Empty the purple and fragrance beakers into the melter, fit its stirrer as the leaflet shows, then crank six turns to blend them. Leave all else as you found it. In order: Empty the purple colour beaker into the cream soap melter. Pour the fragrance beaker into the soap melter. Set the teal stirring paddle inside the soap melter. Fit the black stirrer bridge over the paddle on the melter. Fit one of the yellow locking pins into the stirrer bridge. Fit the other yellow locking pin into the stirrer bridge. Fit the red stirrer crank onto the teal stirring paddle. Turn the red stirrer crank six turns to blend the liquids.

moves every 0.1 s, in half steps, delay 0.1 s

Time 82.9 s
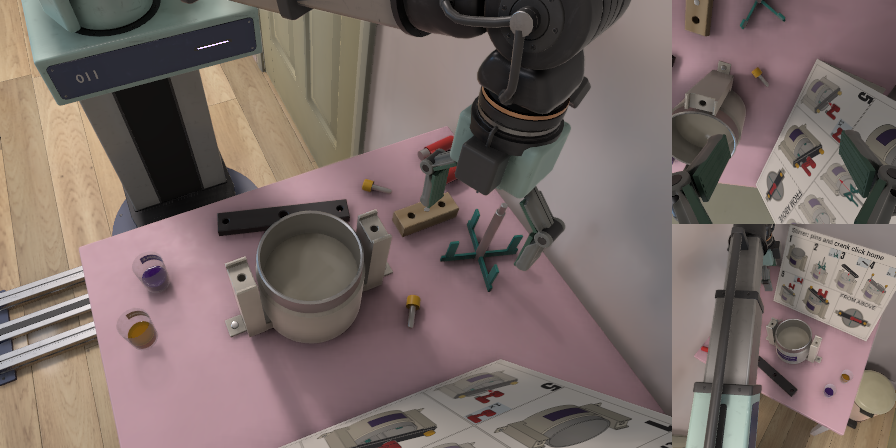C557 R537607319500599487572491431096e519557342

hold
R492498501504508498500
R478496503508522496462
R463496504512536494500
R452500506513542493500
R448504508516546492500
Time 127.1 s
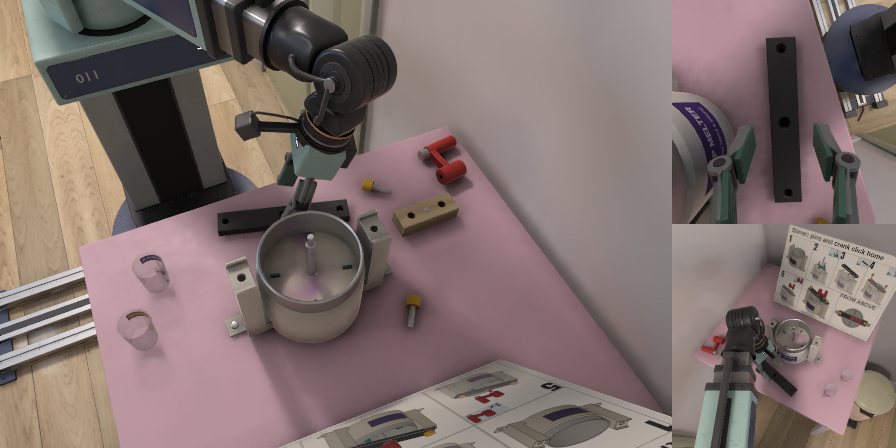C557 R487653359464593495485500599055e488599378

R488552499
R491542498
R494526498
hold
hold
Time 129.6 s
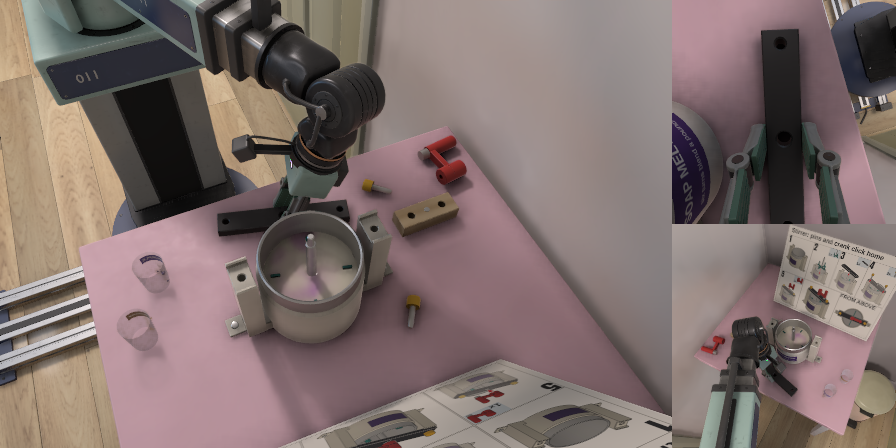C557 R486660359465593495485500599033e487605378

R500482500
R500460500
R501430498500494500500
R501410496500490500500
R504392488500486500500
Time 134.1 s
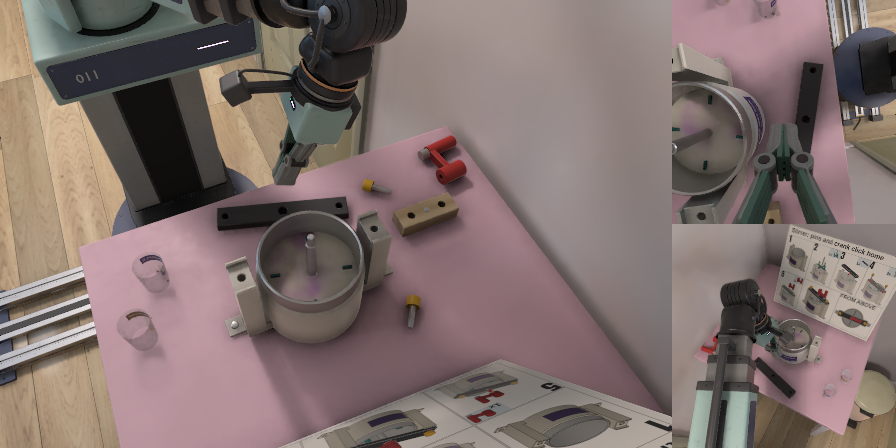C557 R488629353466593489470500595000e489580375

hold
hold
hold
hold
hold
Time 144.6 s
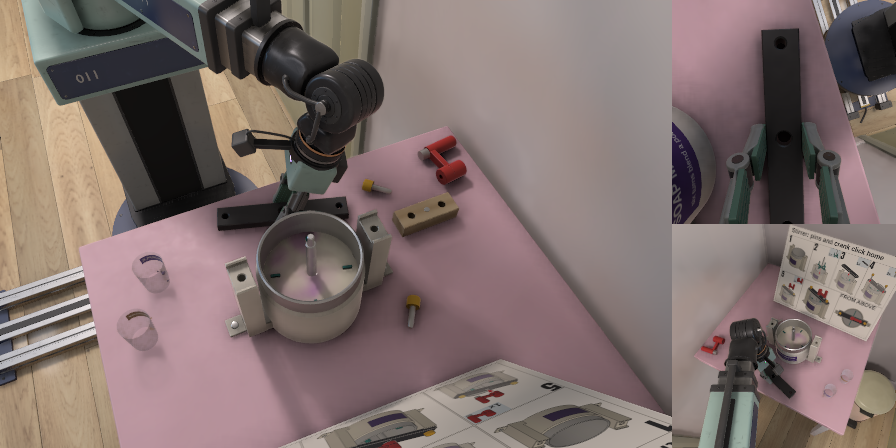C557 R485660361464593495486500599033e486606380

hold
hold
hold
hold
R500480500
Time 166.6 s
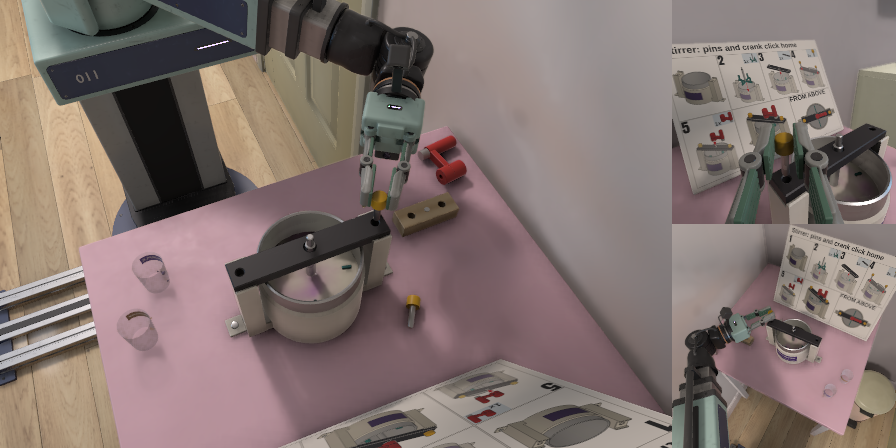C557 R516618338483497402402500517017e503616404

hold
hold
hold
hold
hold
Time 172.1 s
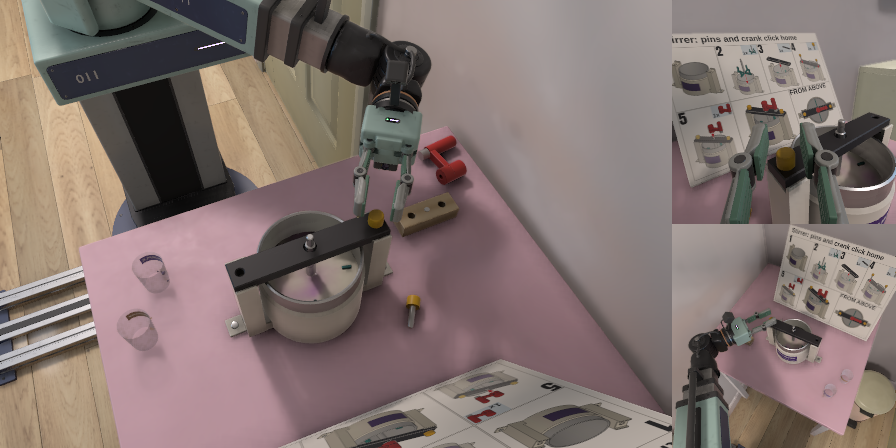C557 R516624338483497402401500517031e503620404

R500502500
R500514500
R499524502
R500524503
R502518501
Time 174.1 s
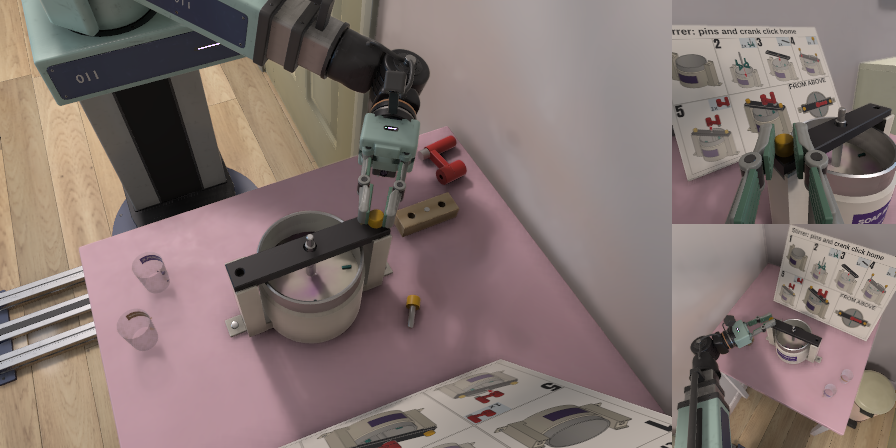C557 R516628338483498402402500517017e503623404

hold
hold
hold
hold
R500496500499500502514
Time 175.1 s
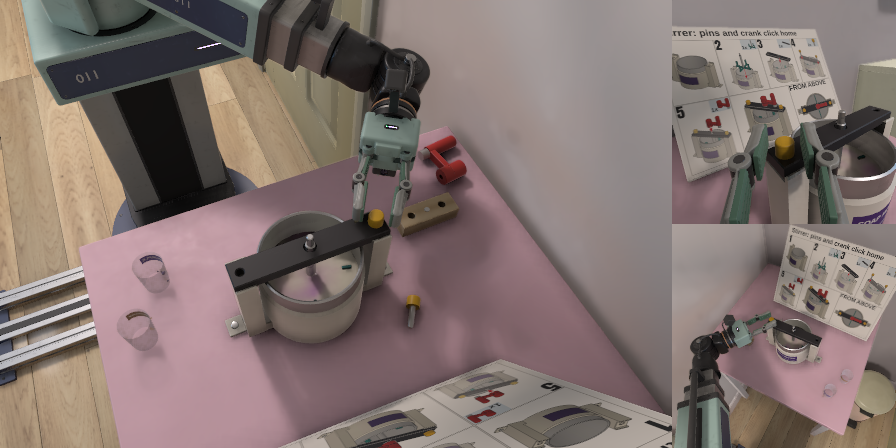C557 R516627338483497402402500517031e503623404

hold
hold
hold
hold
hold
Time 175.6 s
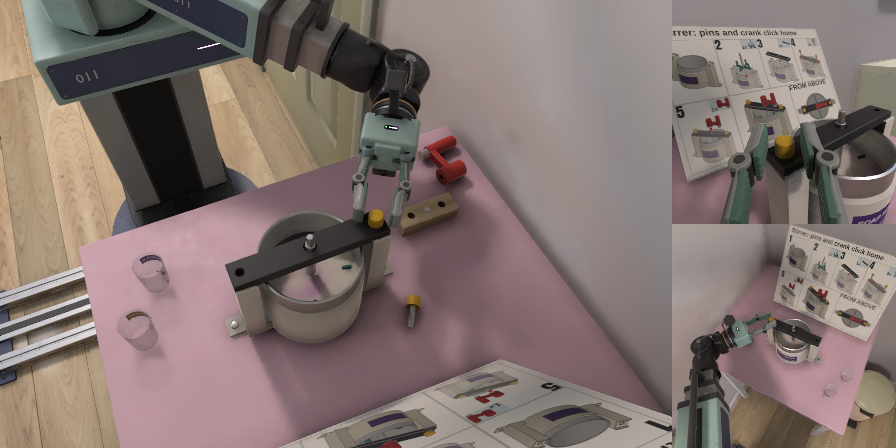C557 R516627338483497402402500517031e503623404

hold
hold
hold
hold
hold
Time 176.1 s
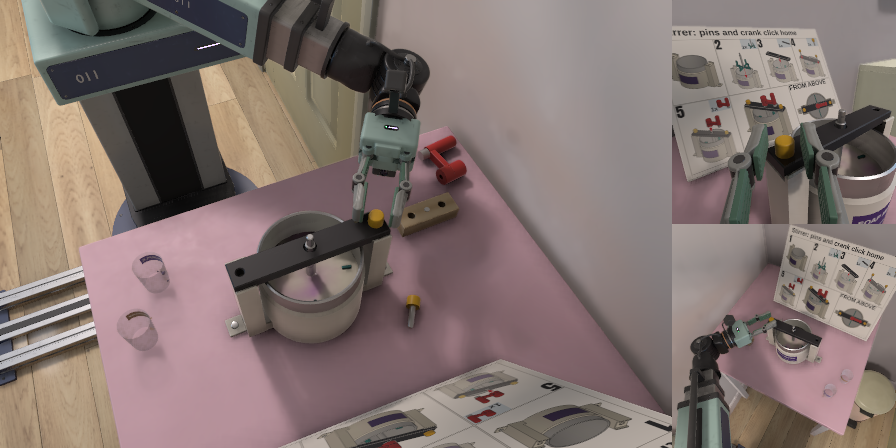C557 R516627338483497402402500517031e503623404

hold
hold
hold
hold
hold
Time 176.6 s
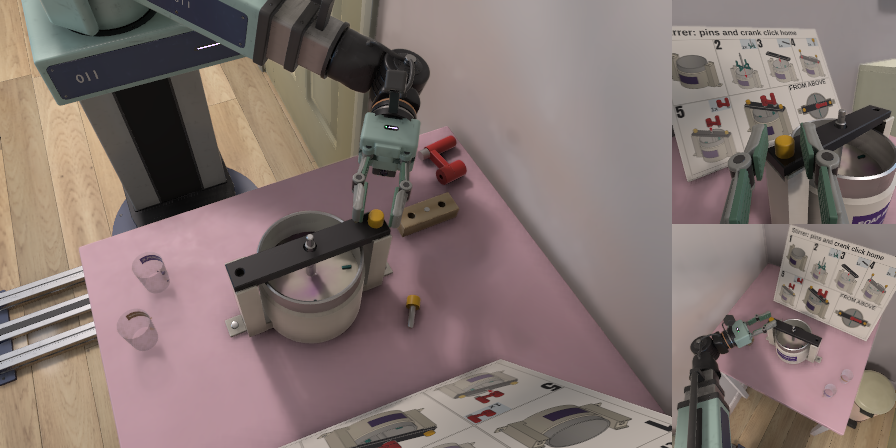C557 R516627338483497402402500517031e503623404

hold
hold
hold
hold
hold
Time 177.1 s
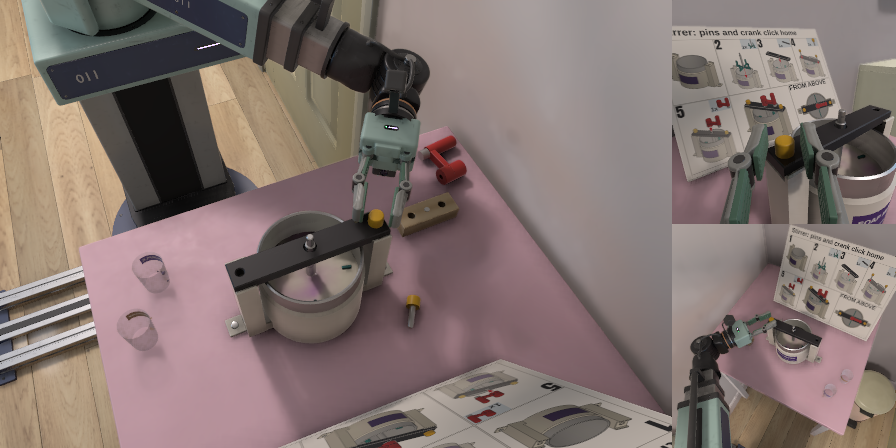C557 R516627338483497402402500517031e503623404

hold
hold
hold
hold
hold
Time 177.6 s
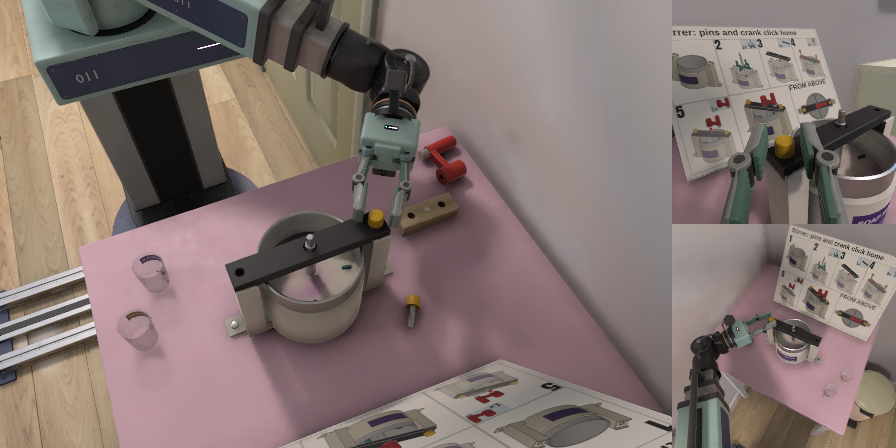C557 R516627338483497402402500517031e503623404

hold
hold
hold
hold
hold
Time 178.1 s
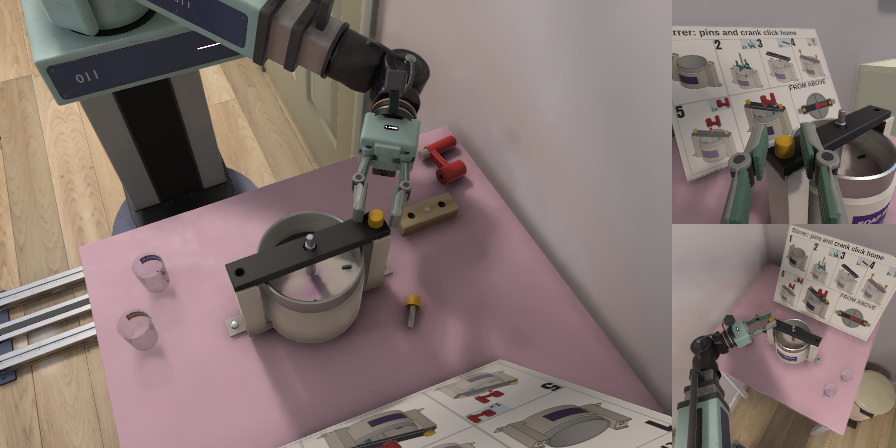C557 R516627338483497402402500517031e503623404

hold
hold
hold
R504490521
R508482542501500498500
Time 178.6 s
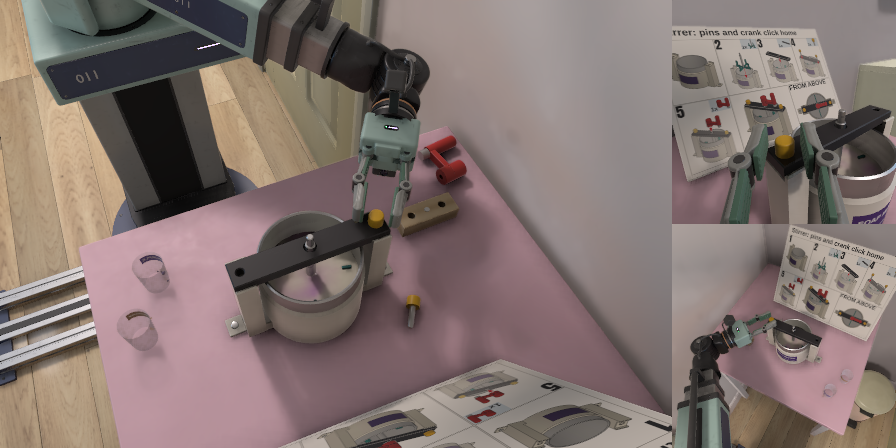C557 R516627339483497402402500517031e504623404

R520482556512500497500
R531494555527500495500
R542512533538500494500
R551528512543500493500
R553540488545500492500
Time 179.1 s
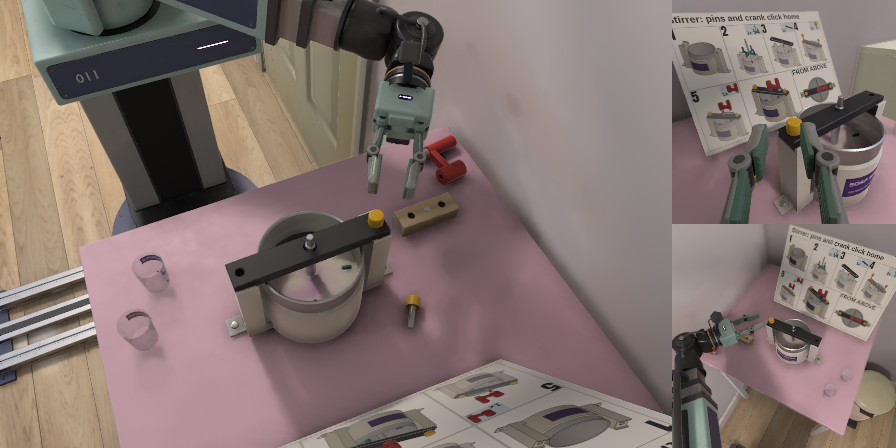C557 R523627348483515403402500518031e509614410

R551546471546500490500
R544550461545502492500
R537550456545502492500
R533552455545500492500
R529552454545500492500
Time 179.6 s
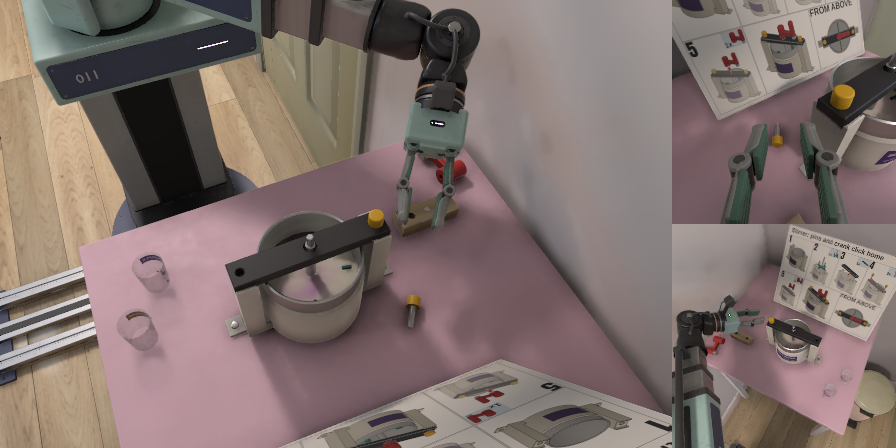C557 R532638339484550415402500519031e518608399

R521554453545500492500
R513556454545500492500
R496554463545502492500
R484548475539502493500
R484532488527500495500
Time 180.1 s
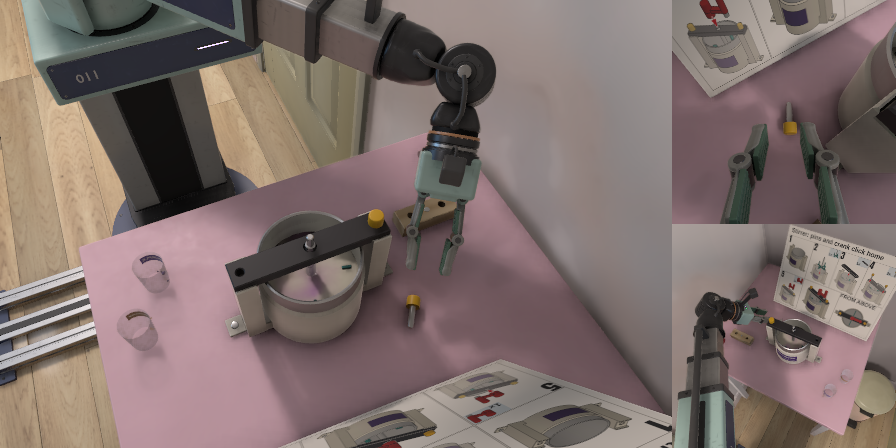C557 R533648332486572432402500520031e519606382

hold
R497506498
R500502500501500498500
hold
hold
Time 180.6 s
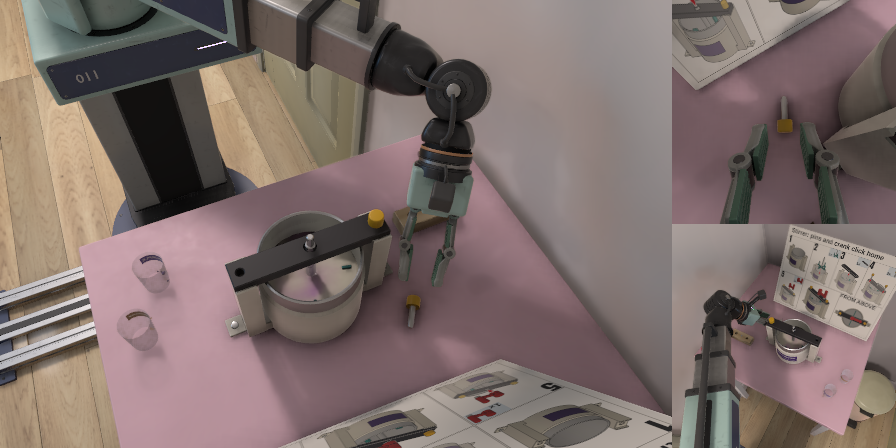C557 R532651331488576437402500519031e518606380

hold
hold
hold
hold
hold
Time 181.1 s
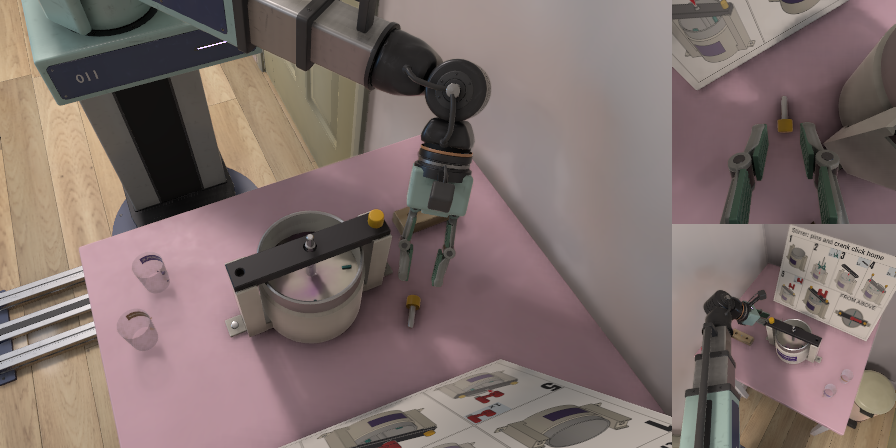C557 R532650331488576437402500519031e518606380

hold
hold
hold
hold
hold
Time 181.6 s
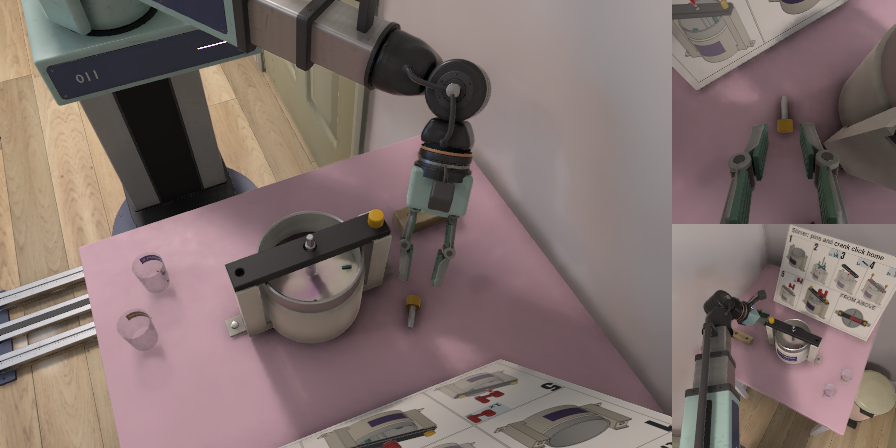C557 R532650331488576437402500519031e518606380

hold
hold
hold
hold
hold
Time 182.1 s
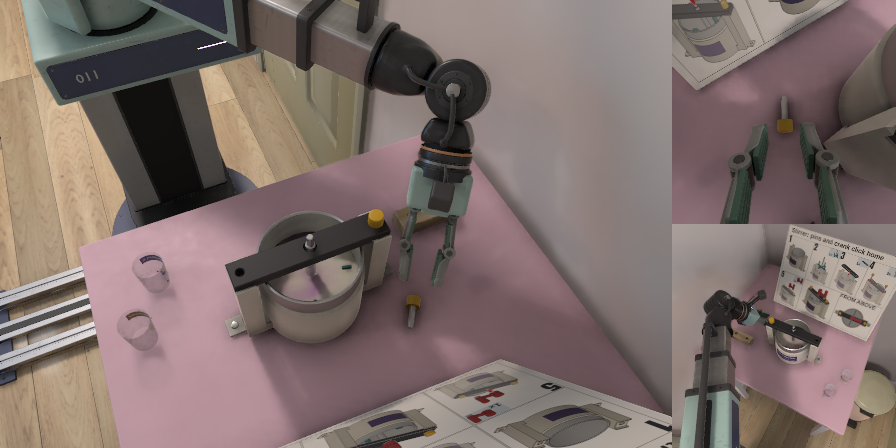C557 R532650331488576437402500519031e518606380

hold
R497516490
R495532483
R496546476
R496550476
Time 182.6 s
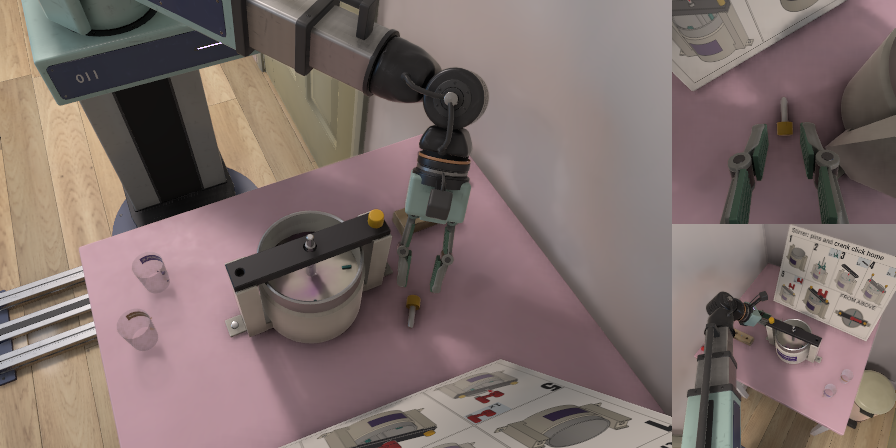C557 R532655329488576437402500519031e517609378

R496540482
R496524489
R498512496
hold
hold
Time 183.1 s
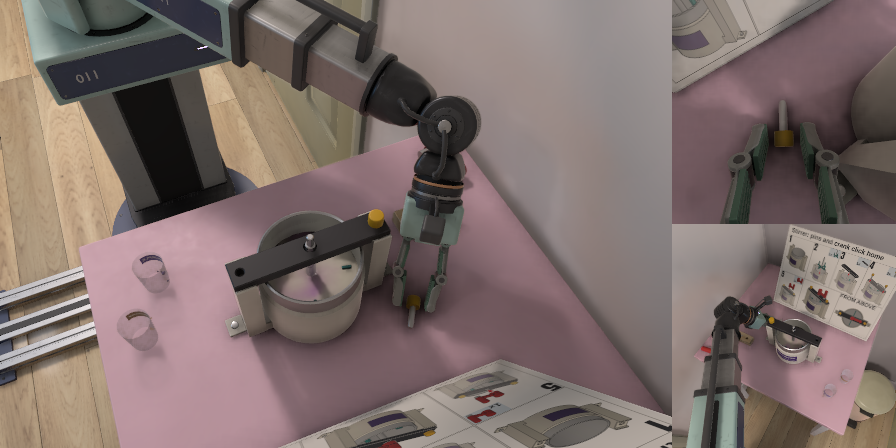C557 R531660326488576437402500519031e517614376

R500500500502500501469
hold
hold
hold
hold
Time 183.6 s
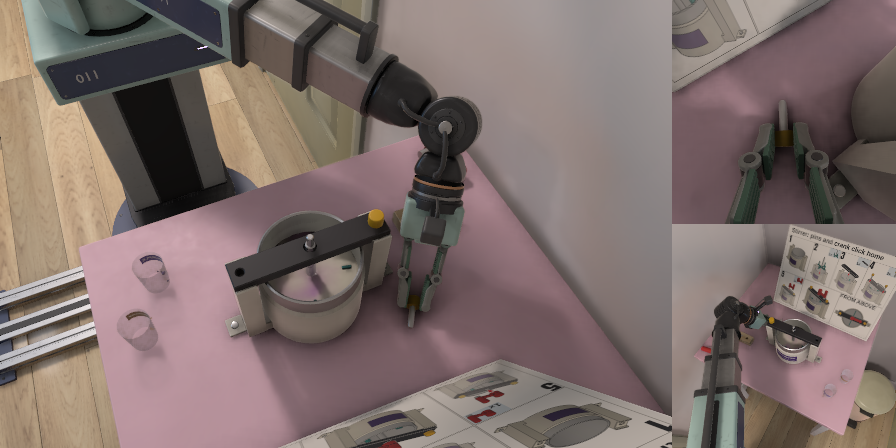C557 R531660326487577437402500519017e517614375

hold
hold
hold
R500478500
R503458500500500497500
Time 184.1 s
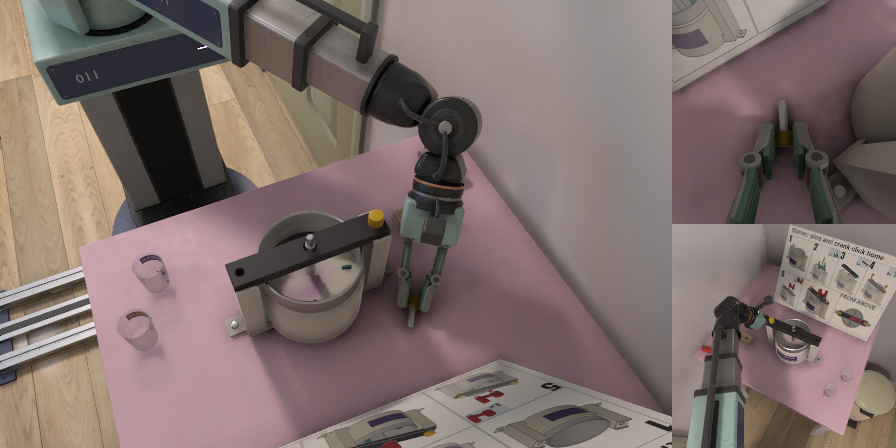C557 R531659326487577437402500519017e517613375

R513444493502504484500
R524442489505510471500
R526440483508516461500
R519440482509518456500
R504438482511518457500
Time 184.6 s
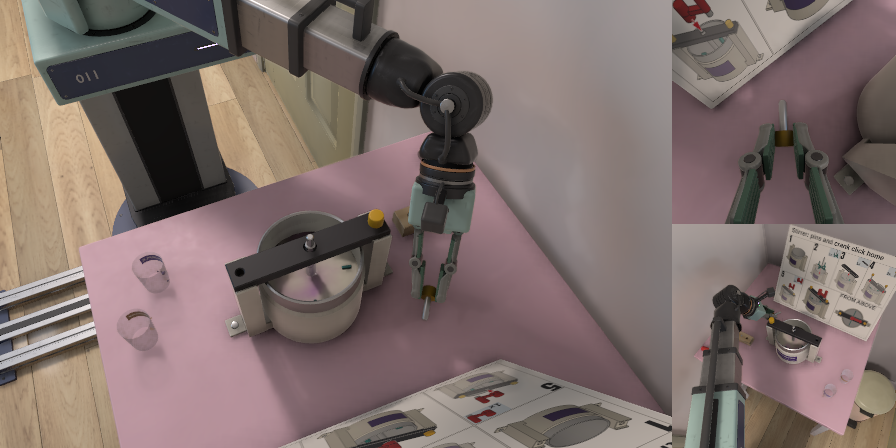C557 R535647324498580441405518527017e515601372

R490438484512518456500
R476442486513518457500
R464446487515520458500
R456450488518520458500
R452454490519520459500
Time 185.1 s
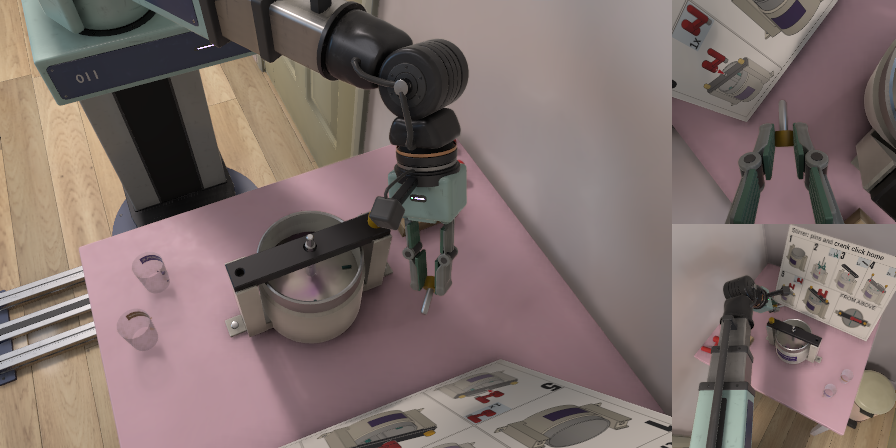C557 R530635321516584448420542542017e502590367

R448458492519520459500
R445460492521520460500
R442462493522520462500
R441466494524520463500
R440468496526518464500
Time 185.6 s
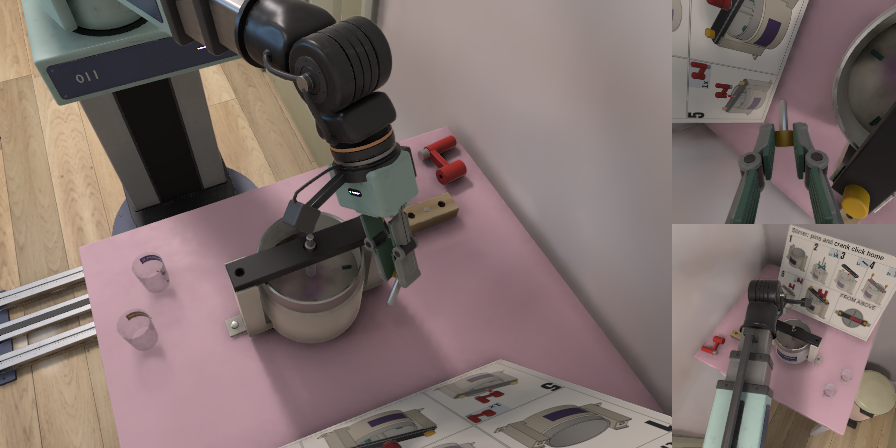C557 R518627320534584458441554560017e483583362

R438470497527518465500
R437472496527518465500
R437474496529520467500
R436476498532520466500
R436476498533518468500
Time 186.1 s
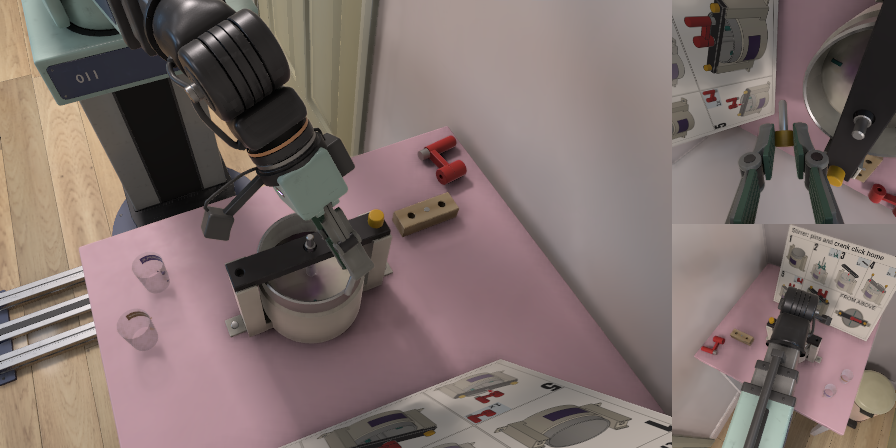C557 R504620319551580470467551580017e464580358

R436478498535518469500
R433480498533516470500
R433482498535516472500
R433484498537516473500
R434486499538516474500
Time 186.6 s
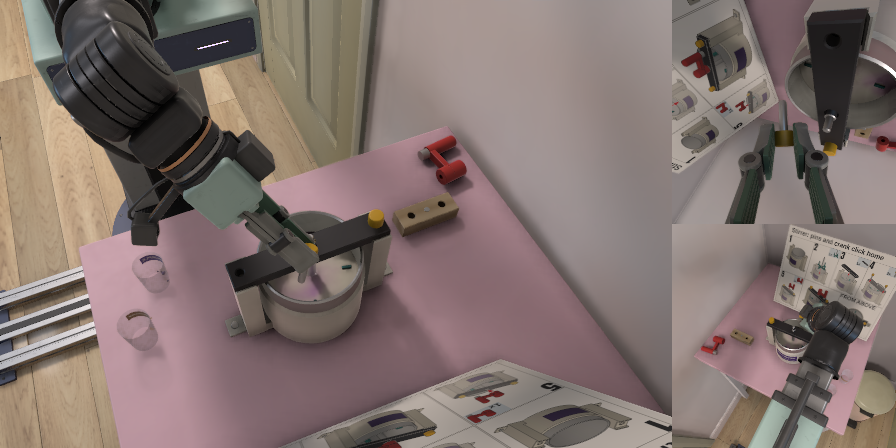C557 R491617319564575481485536592017e446580352

R434488499540516475500
R433492501540514475500
R434498499540512478500
R444512500536510480500
R457524499532510485500
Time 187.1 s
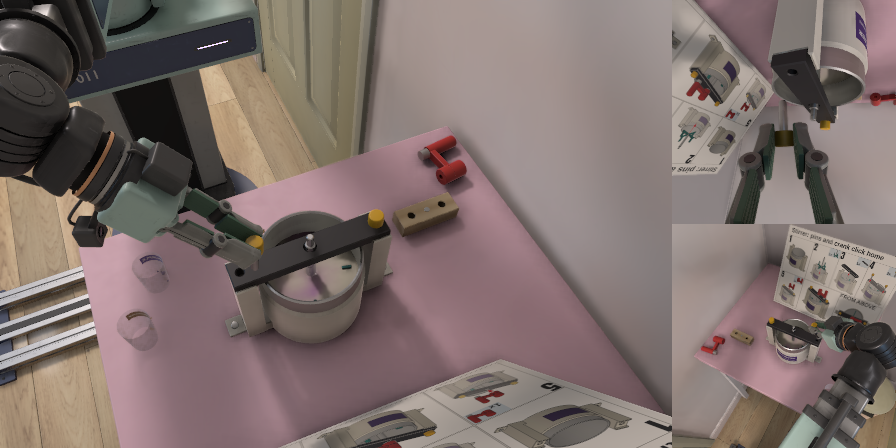C557 R477616319576565496500507600017e430583346

R474522500521506489500
hold
hold
hold
hold
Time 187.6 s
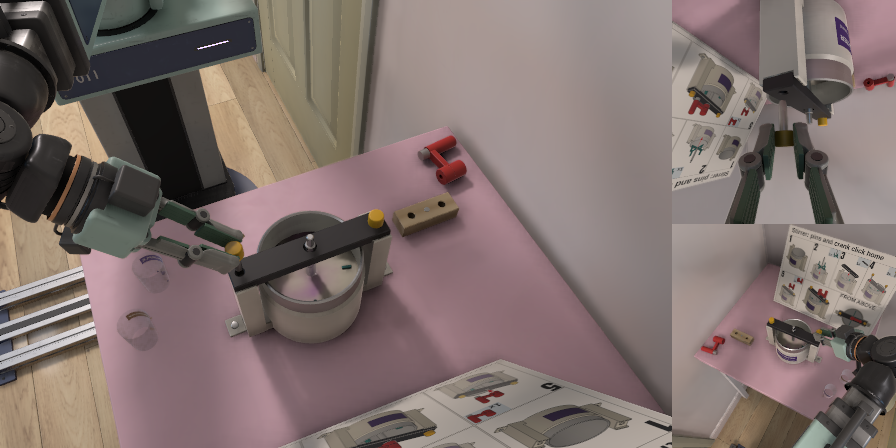C557 R474618319578562498502500600017e426586344

hold
hold
hold
hold
hold
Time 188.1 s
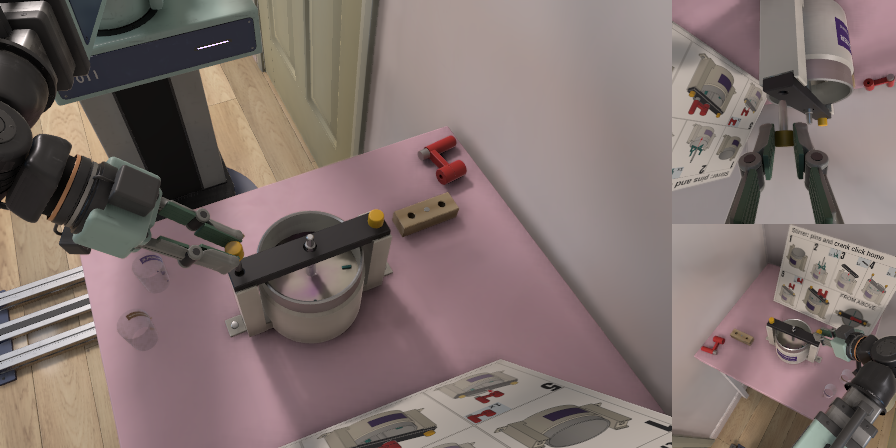C557 R474618319578562498502500600017e426586344

hold
hold
hold
hold
hold
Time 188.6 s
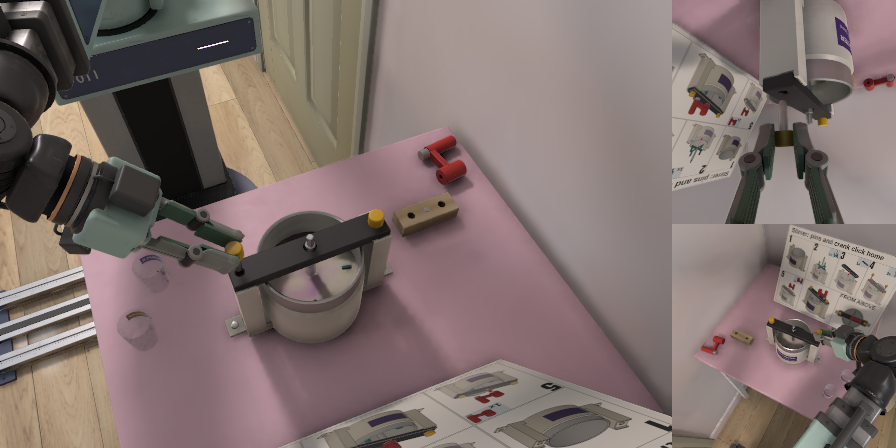C557 R474618319578562498502500600017e426586344

R500508500
R500516500501500498500
R500526500
R500530500
R500532500
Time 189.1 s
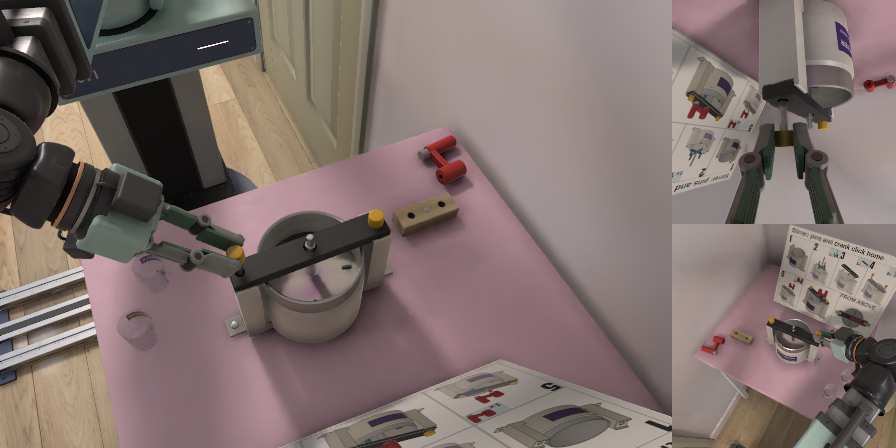C557 R474622319579562499502500600017e426590344

R500530500
hold
R499512502
hold
hold
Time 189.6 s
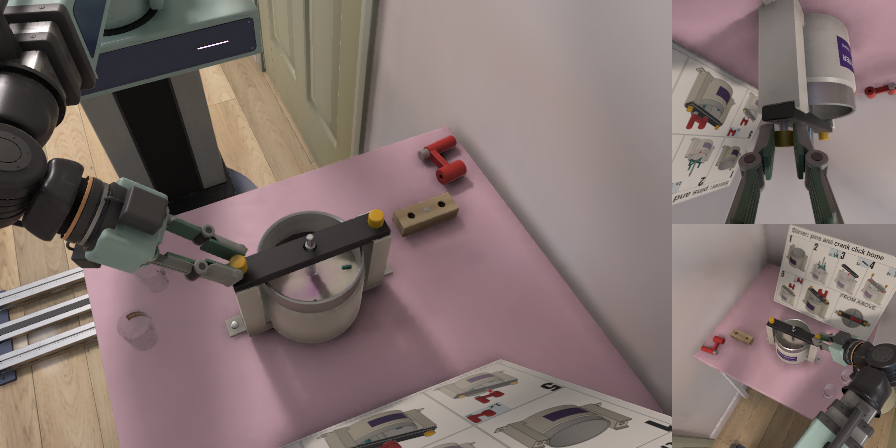C557 R474626319579562499502500600017e426593344

R500500500
hold
hold
hold
R500500500500500500514
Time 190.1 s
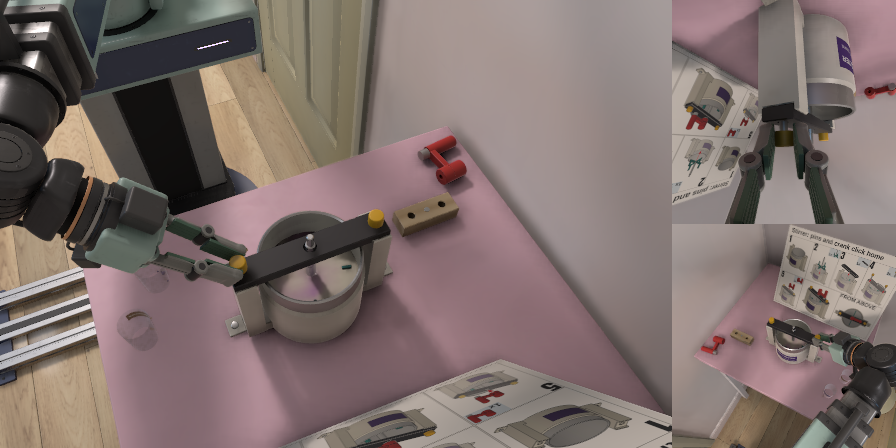C557 R474626319579562499502500600017e426593345

hold
hold
hold
R500496500
R503488500
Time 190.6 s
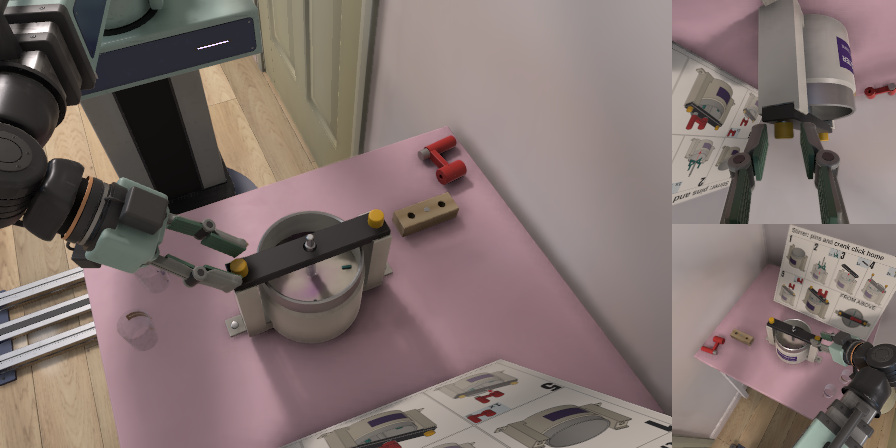C557 R474626319579562499502500600031e426593345

R507480501
R513476500
R514478498
hold
R506492499
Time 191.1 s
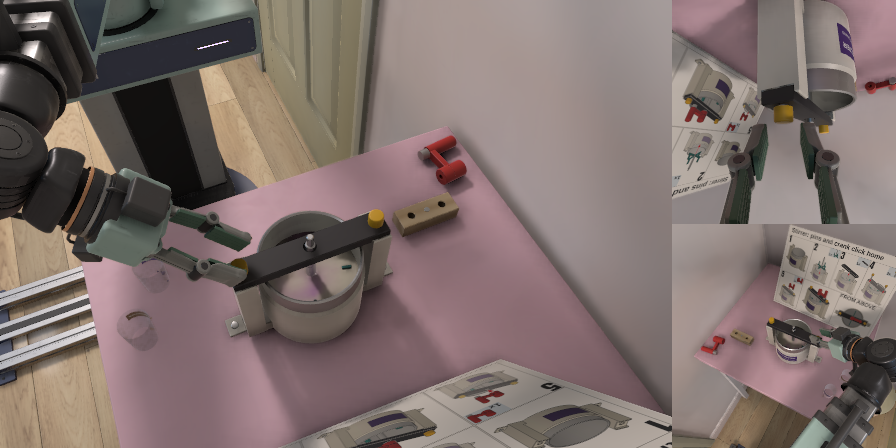C557 R476622319579562499502500600031e428589344

hold
R502498501500500500469
R500500500
hold
hold
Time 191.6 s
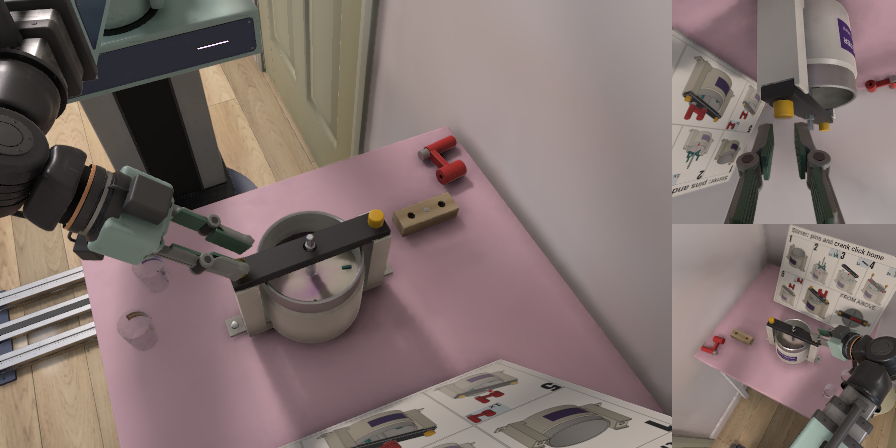C557 R477621319579562499502500600000e428589344

hold
hold
R500502500
R500506500
R502512501
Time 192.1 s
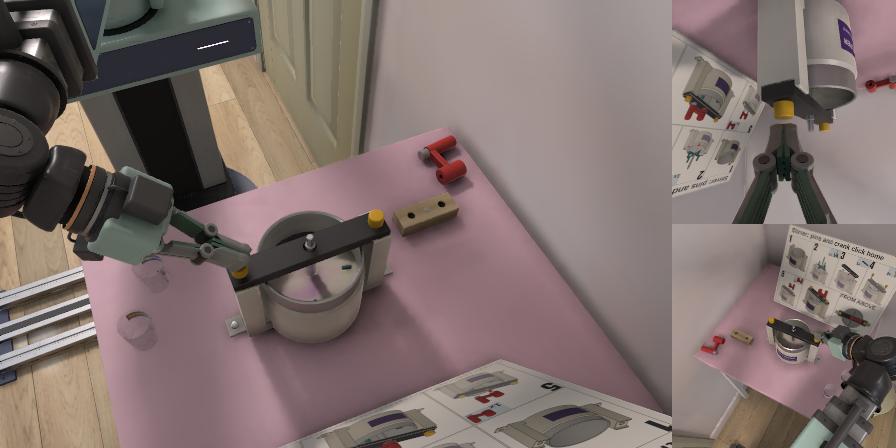C557 R477622319579562499502500600000e428589344

R504518501
R507524501
R508528499
R508534499
R511534499
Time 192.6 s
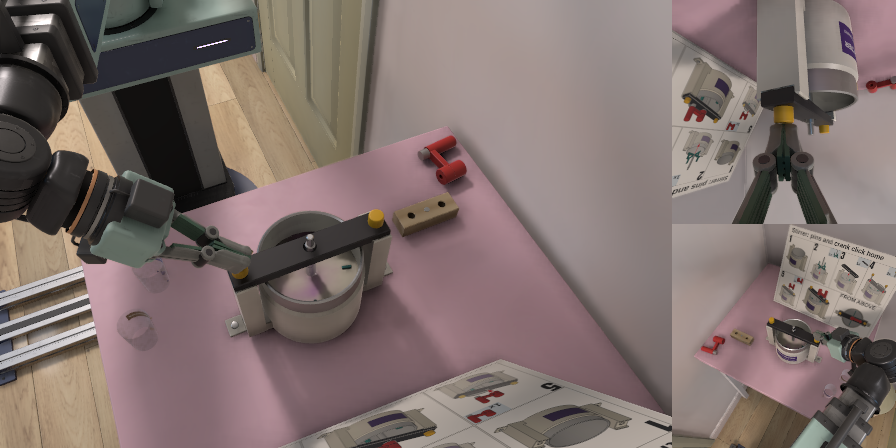C557 R477623319580560498502500600000e428591344

hold
hold
R504504495500500500500
hold
hold
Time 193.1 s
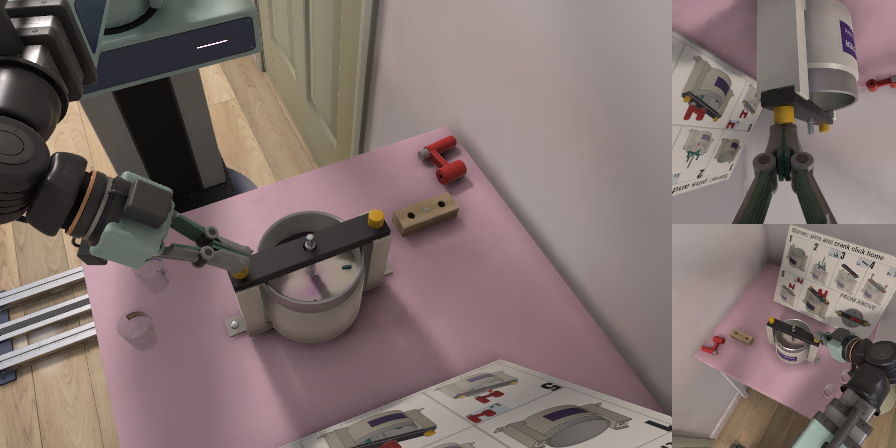C557 R477623319580559499502500600000e427591344

hold
hold
R503502500
hold
R501502498
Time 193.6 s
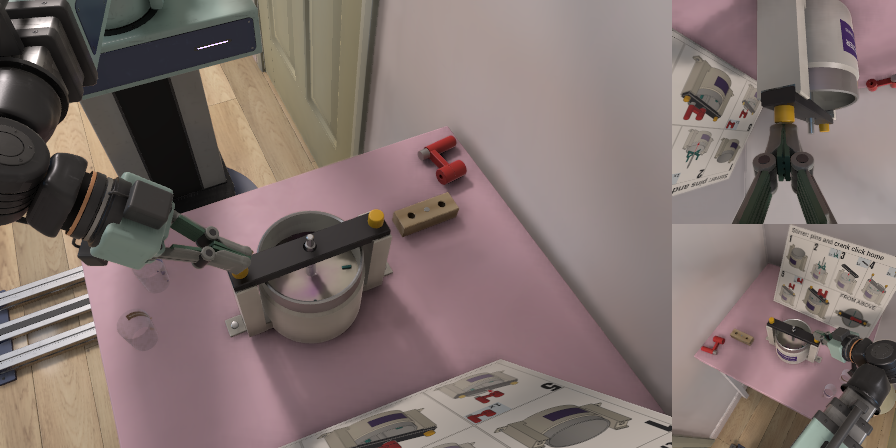C557 R477623319580559499502500600000e427591344

hold
R501502498
hold
hold
hold
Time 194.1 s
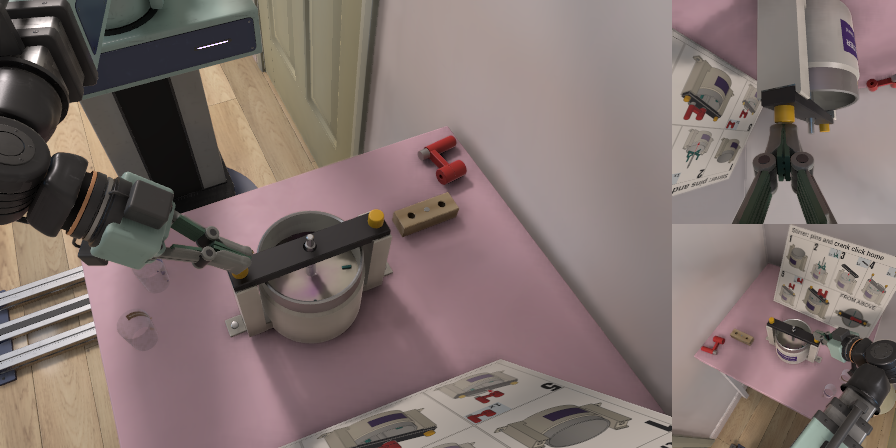C557 R477623319580559498502500600000e427591344

hold
hold
hold
hold
hold
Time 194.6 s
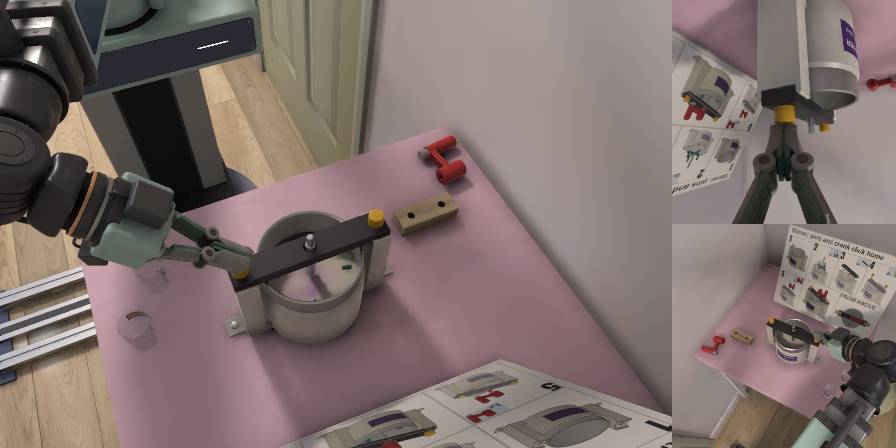C557 R477623319580559498502500600000e427591344

hold
hold
hold
hold
hold
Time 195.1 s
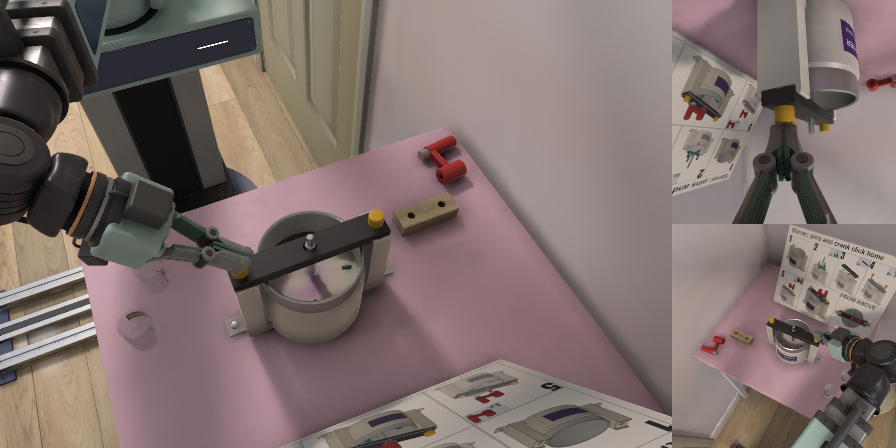C557 R477623319580559498502500600000e427591344

hold
hold
hold
hold
hold
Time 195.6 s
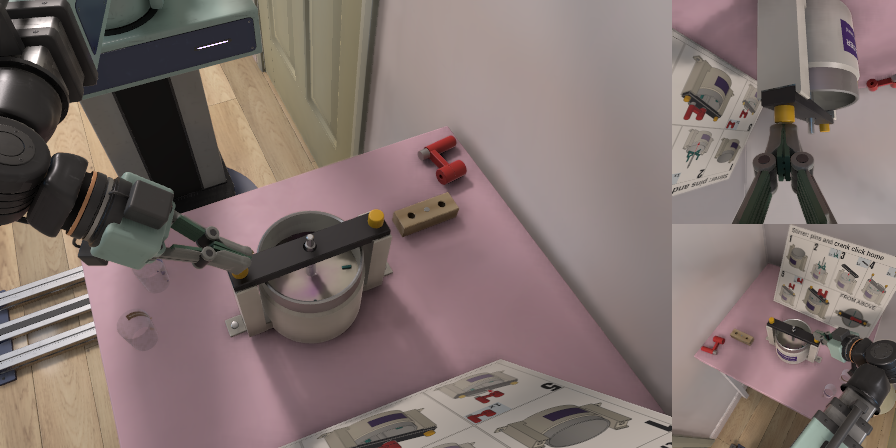C557 R477623319580559498502500600000e427591344

hold
hold
hold
hold
hold
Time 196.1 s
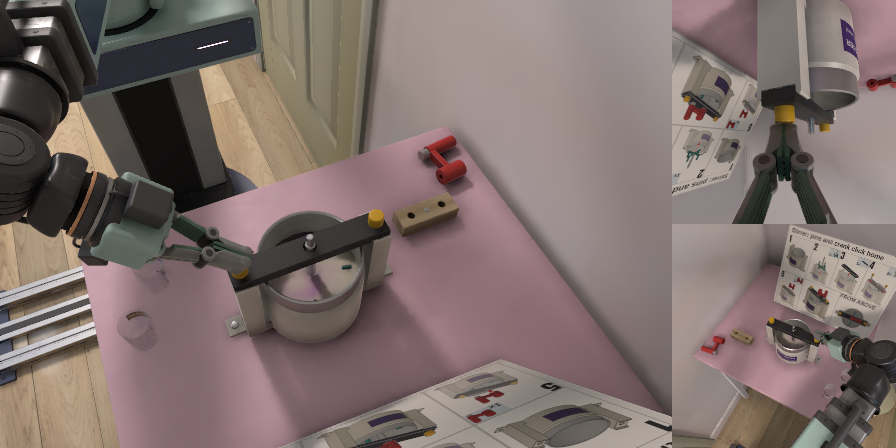C557 R477623319580559498502500600000e427591344

hold
hold
hold
hold
hold
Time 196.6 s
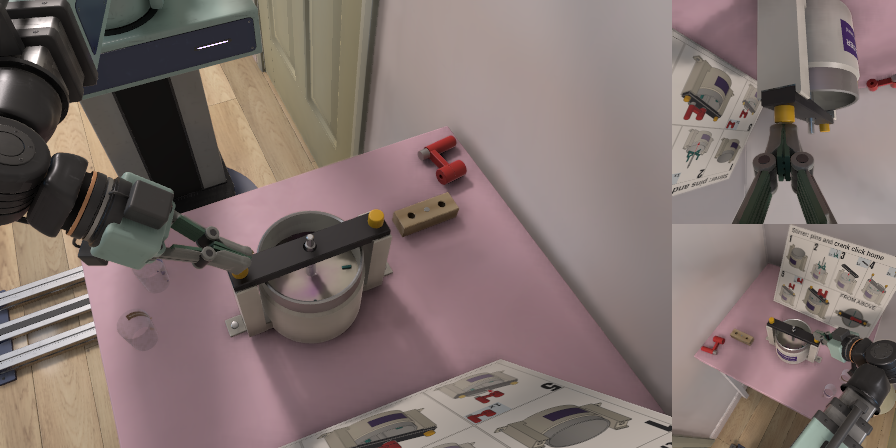C557 R477623319580559498502500600000e427591344

hold
hold
hold
hold
hold
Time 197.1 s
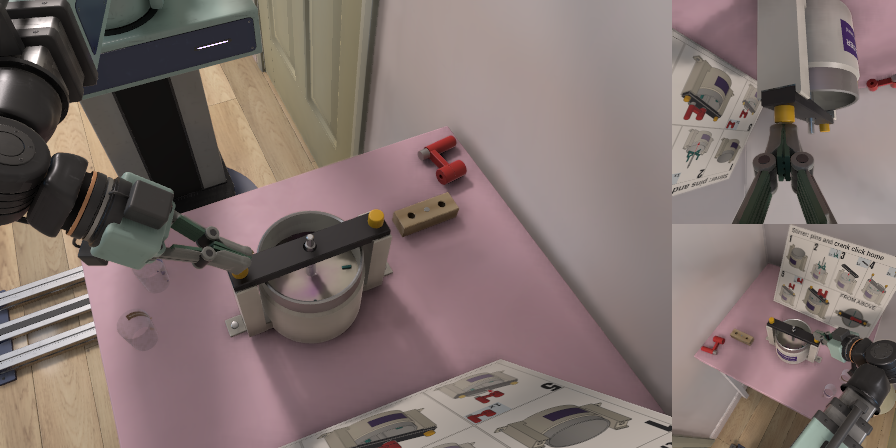C557 R477623319580559498502500600000e427591344

hold
hold
hold
hold
hold
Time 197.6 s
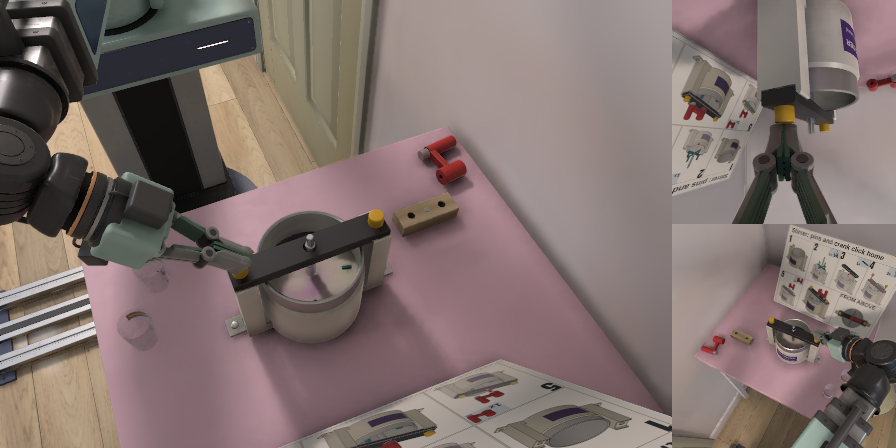C557 R477623319580559498502500600000e427591344

hold
hold
hold
hold
hold
